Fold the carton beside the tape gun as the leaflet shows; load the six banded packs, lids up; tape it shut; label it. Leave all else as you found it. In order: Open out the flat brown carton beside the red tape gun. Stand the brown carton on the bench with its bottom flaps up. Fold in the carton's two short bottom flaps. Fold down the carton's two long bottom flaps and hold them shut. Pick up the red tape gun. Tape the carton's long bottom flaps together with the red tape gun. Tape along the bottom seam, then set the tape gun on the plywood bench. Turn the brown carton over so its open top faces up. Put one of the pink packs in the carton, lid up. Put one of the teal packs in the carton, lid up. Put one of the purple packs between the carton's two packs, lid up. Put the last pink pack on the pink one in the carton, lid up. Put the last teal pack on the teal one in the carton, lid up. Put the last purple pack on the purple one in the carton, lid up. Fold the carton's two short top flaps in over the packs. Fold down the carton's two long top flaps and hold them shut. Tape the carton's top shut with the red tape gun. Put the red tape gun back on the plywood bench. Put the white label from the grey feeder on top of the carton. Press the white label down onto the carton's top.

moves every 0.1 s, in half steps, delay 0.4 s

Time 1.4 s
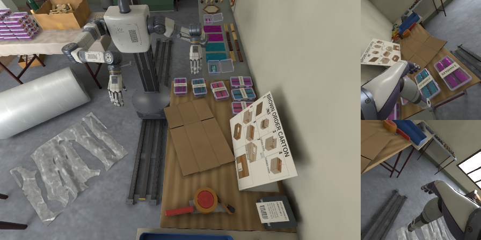C555 R407687424500600500497500400096t515488623i521606624m504606625r487607622l472604602e332651483 L512689487500600499503501600096t515512623i521394624m504394625r487393622l472396602e533693571

hold
R500498500 L500498500
R500490500e500490500 L500490500e500490500
R500480500e500480500 L500480500e500480500
R500468500e500468500 L500470500e500470500
R500462500e500462500 L500462500e500462500
R500452500e500454500 L500452500e502454499
R500444500e500448500 L500444500e503446497
R500444500e500448500 L500444500e503448497
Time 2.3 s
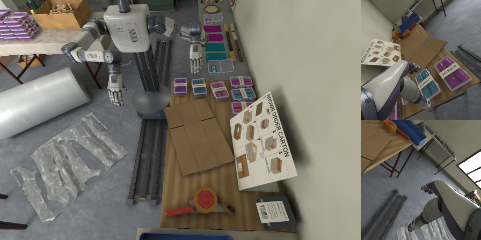C555 R407686424500600500497500400096t515488623i521606624m504606625r487607622l472604602e332649483 L513687487500600499503501600096t515512623i521394624m504394625r487393622l472396602e533692571

R500450500e500452500 L500450500e499452498
R500454500e500452500 L500452500e500452500
R500454500e500452500 L500454500e500452500
R500454500e500454500 L500456500e501454502
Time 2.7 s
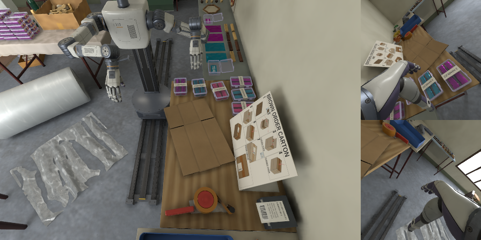C555 R407675424500600500497500400096t515488623i521606624m504606625r487607622l472604602e332638483 L512676487500600499503501600096t515512623i521394624m504394625r487393622l472396602e534680570

R500454500e500456500 L500454500e500456500
R500456500e500456500 L500454500e498456501
R500454500e500452500 L500452500e498452501
R500452500e500450500 L500452500e499450502
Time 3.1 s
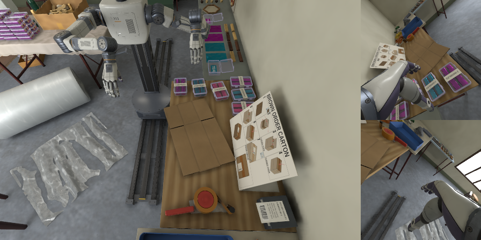C555 R407666424500600500497500400096t515488623i521606624m504606625r487607622l472604602e332629483 L512667487500600500503501600096t515512623i521394624m504394625r487393622l472396602e534671570

R500448500e500448500 L500450500e501450502
R500448500e500450500 L500450500e500450500
R500448500e500450500 L500450500e500450500
R500450500e500450500 L500450500e500450500
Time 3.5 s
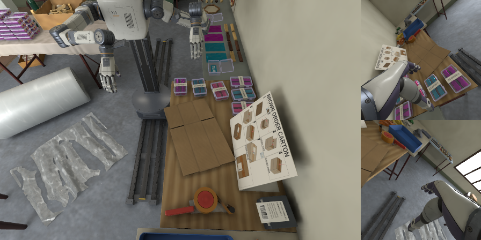C555 R407657424500600500497500400096t515488623i521606624m504606625r487607622l472604602e332620483 L512658487500600499503501600096t515512623i521394624m504394625r487393622l472396602e534662570

R500452500e500450500 L500450500e500450500
R500452500e500450500 L500452500e500452500
R500450500e500452500 L500450500e500452500
R500450500e500450500 L500450500e500452500
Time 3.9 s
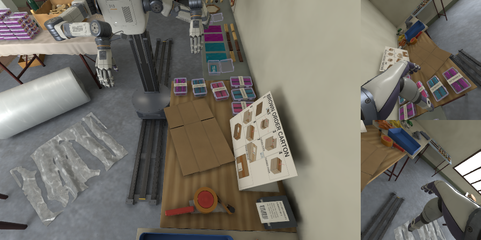C555 R407648424500600500497500400096t515488623i521606624m504606625r487607622l472604602e332613483 L512650487500600499503501600096t515512623i521394624m504394625r487393622l472396602e534655570

R500450500e500450500 L500450500e500450500
R500452500e500450500 L500452500e500452500
R500454500e500452500 L500454500e501452502
R500454500e500454500 L500454500e500454500
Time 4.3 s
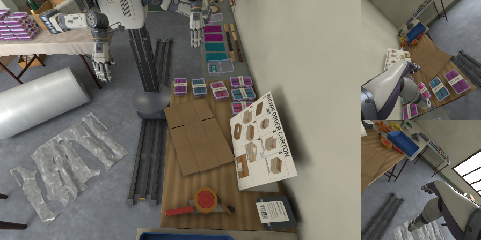C555 R407639424500600500497500400096t515488623i521606624m504606625r487607622l472604602e332603483 L512640487500600499503501600096t515512623i521394624m504394625r487393622l472396602e534645570

R500458500e498456501 L500458500e499456502
R500464500e498460501 L500464500e495460506
R498476501e498470501 L500474500e495470506
R498486501 L500486500e497484503
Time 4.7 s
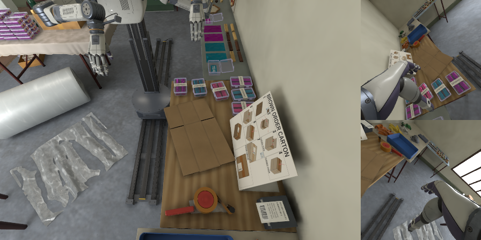C555 R407628424500600500497500400096t515488623i521606624m504606625r487607622l472604602e332592483 L512629487500600499503501600096t515512623i521394624m504394625r487393622l472396602e534634570

R500494500
hold
hold
B501500501
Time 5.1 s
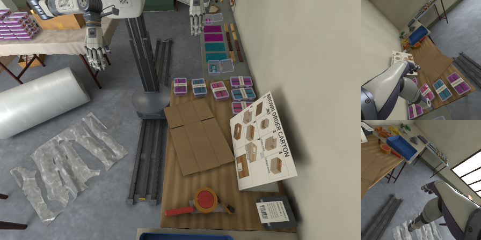C555 R407622424500600500497500400096t515488623i521606624m504606625r487607622l472604602e332586483 L513623487500600499503501600096t515512623i521394624m504394625r487393622l472396602e533628571

B503500505
B507500511
B511500519
B515500526
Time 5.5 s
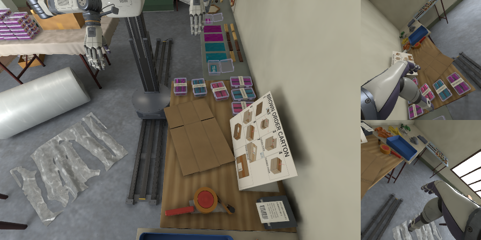C555 R407622424500600500497500400096t515488623i521606624m504606625r487607622l472604602e332585483 L513623487500600499503501600096t515512623i521394624m504394625r487393622l472396602e533628571

B520499532
B524498538
B529498544
B533497550
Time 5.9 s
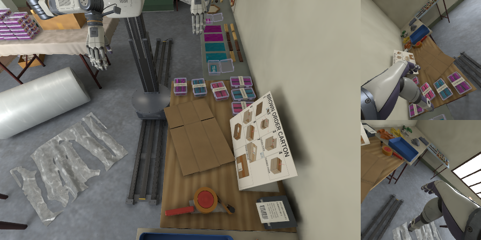C555 R413621422500600500501500400096t515488623i521606624m504606625r487607622l472604602e337585475 L516623488500600499499501600096t515512623i521394624m504394625r487393622l472396602e534628573

B538494556
B542492561
B547490565
B551487570
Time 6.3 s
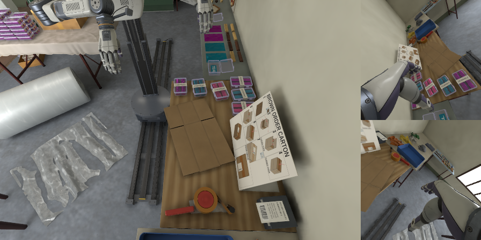C555 R428621415500600500510500401096t515488623i521606624m504606625r487607622l472604602e346585463 L524623491500600499489501599096t515512623i521394624m504394625r487393622l472396602e533628577

B555482575
B557478578
B560474580
B562468584
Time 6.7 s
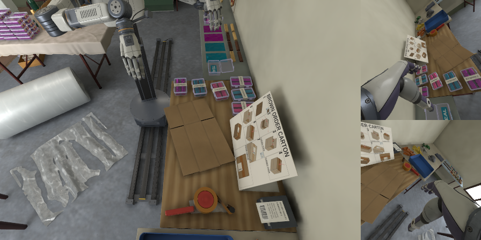C555 R454621404500600500527500404096t515488623i521606624m504606625r487607622l472604602e365585437 L535623496500600499473501596096t515512623i521394624m504394625r487393622l472396602e530628582

B562463587
B562459589
B561453590
B558449590
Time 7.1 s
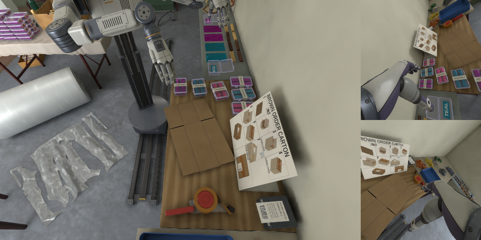C555 R488621394500600500550500414096t515488623i521606624m504606625r487607622l472604602e397585400 L545623503500600499450501586096t515512623i521394624m504394625r487393622l472396602e516628584

B554446590
B550443590
B545441587
B541440587
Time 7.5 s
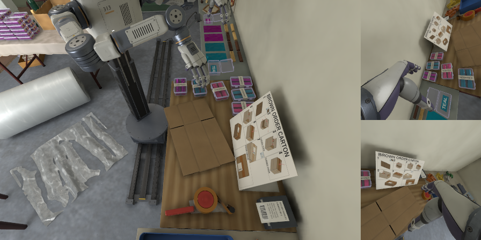C555 R515622390500600500568500427096t515488623i521606624m504606625r487607622l472604602e420585378 L545623508500600499432501573096t515512623i521394624m504394625r487393622l472396602e501628582

B536439586
B529441582
B524442579
B520445576
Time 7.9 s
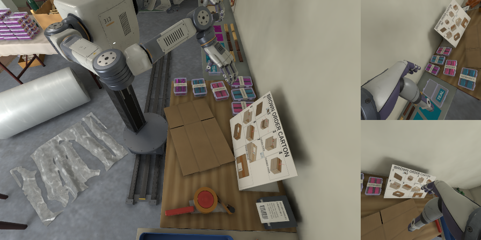C555 R537622391500600500585500447096t515488623i521606624m504606625r487607622l472604602e448585356 L537623513500600499415501553096t515512623i521394624m504394625r487393622l472396602e475628574

B516448574
B511452569
B507457564
B505461559
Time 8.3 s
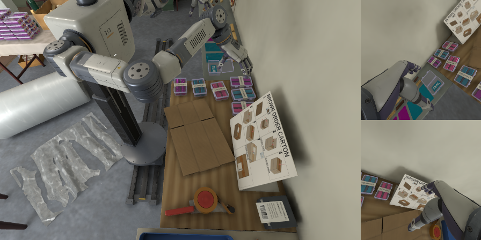C555 R550622398500600500595500468096t515488623i521606624m504606625r487607622l472604602e472585344 L521623517501600499405501532096t515512623i521394624m504394625r487393622l472396602e446628562

B503466553
B502469548
B500474542
B499478536
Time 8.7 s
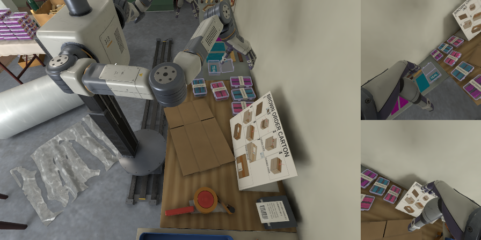C555 R555622410500600500600500490096t515488623i521606624m504606625r487607622l472604602e492585340 L499623520501600499400501510096t515512623i521394624m504394625r487393622l472396602e414628545

B499483529
B499487523
B499491516
B500495509
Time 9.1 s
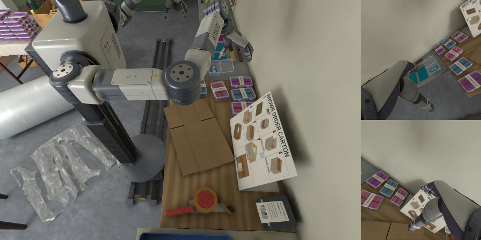C555 R554622419500600500600500502096t515488623i521606624m504606625r487607622l472604602e499585341 L486623521501600499400501498096t515512623i521394624m504394625r487393622l472396602e401628537

hold
hold
hold
hold
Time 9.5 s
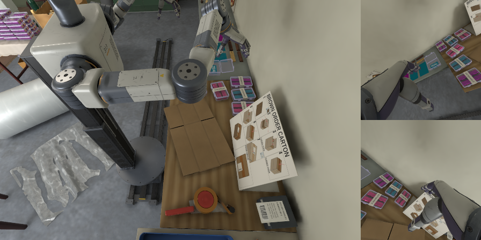C555 R552621424500600500600500510096t515488623i521606624m504606625r487607622l472604602e503585343 L476623521501600500400501490096t515512623i521394624m504394625r487393622l472396602e391628531

hold
hold
hold
Lt511493502i500495498m500498500
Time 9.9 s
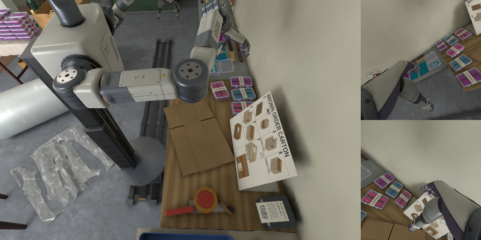C555 R552622425500600500600500510096t515488623i521606624m504606625r487607622l472604602e503585343 L477623521501600500400501490096t515512623i521394624m504394625r487393622l472396602e391628531

Lt543468499i502485493m500490498r500495498l499499499
Lt560437483i504470481m500476494r498486495l496494496
Lt546414463i505471479m500461483r496472485l492487489
Lt502412452i504475478m500465480r496470480l490485487
